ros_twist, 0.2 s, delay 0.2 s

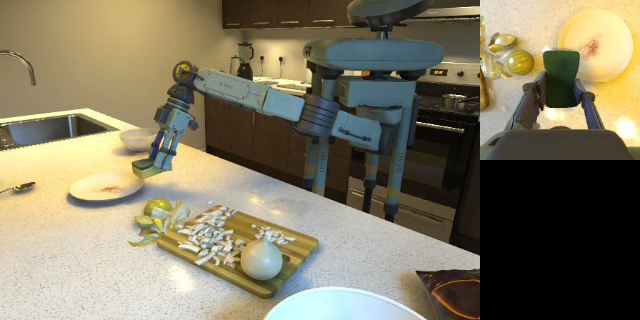R 430 -655 95, 31 -34 -89, -73 -69 1, 45. Camera 1327 -395 411, -94 -3 -33, -4 100 1

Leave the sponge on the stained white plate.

twist: {linear: {x: -0.007, y: -0.196, z: -0.058}, angular: {x: 0.02, y: 0.02, z: -0.11}}
gripper: {position: 0.043}
